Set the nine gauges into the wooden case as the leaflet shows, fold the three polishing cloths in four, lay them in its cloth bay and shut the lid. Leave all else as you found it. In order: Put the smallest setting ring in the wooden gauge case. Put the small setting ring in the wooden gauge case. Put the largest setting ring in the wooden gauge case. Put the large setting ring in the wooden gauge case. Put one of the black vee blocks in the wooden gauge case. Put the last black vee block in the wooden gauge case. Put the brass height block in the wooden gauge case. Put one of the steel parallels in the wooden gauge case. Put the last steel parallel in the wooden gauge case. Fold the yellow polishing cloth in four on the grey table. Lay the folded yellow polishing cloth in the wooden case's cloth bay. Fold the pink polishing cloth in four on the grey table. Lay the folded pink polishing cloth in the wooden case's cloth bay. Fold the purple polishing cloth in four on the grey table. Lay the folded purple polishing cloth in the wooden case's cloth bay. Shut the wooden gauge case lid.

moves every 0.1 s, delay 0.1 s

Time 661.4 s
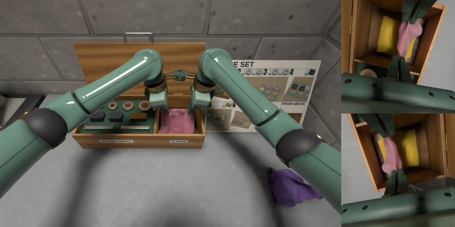C550 R516615346479598506500494600004e574583292 L496615347521598506500507400004e428573299 E500550

R499465483 L500465483
R499468481 L500469481
R499473477 L500474476
R499479474 L500480473
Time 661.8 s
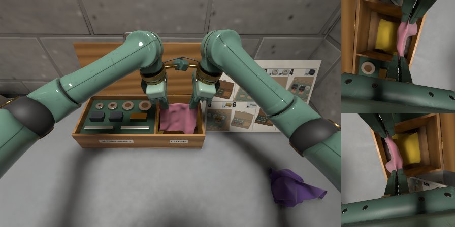C550 R516601338480598506500494600004e581576294 L496601340521598506499506400004e423566301 E500550

R499486471e514492499 L500487471
R500492470499500500500e513497497 L500493470
R500500473 L500501472
R500507476 L500508476e494508496
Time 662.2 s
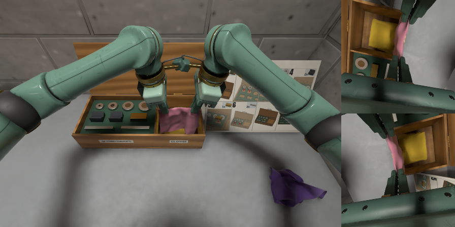C550 R516596327480598506500494600004e586574293 L496597328521598506499507400004e418564301 E500550

R500513479 L500513479e496512494
R500515482 L500514481e496512494
R499510488 L500510488
hold
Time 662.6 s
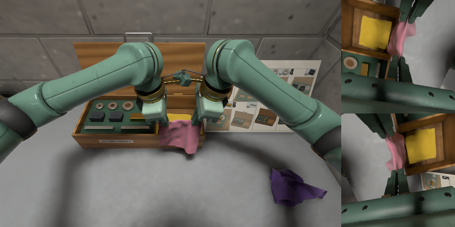C550 R516602319479598505500495600004e588578290 L496602320521598506499506400004e417569299 E500550

hold
hold
hold
hold
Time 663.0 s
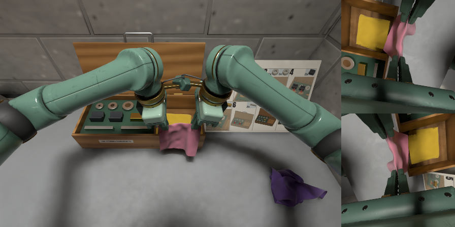C550 R516602318479598505500495600004e588578290 L496602320521598506499506400004e417569298 E500550

hold
hold
hold
hold
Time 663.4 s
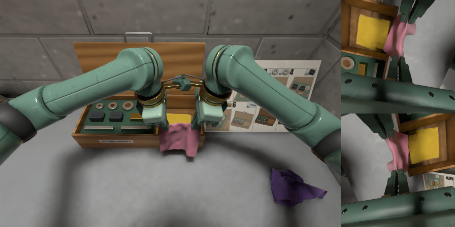C550 R516602319479598505500495600004e588578290 L496602320521598506499506400004e417569299 E500550

hold
hold
hold
hold
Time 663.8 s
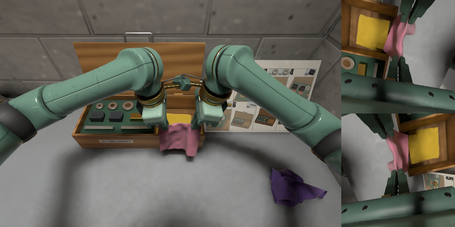C550 R516602319479598505500495600004e588578290 L496602320521598506499506400004e417569299 E500550

hold
hold
hold
hold
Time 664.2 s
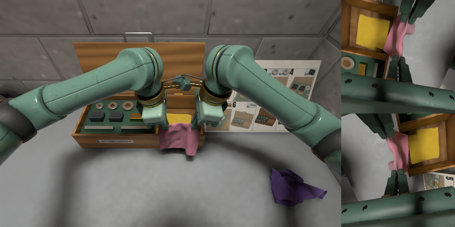C550 R516602319479598505500495600004e588578290 L496602320521598506499506400004e417569299 E500550

hold
hold
hold
hold
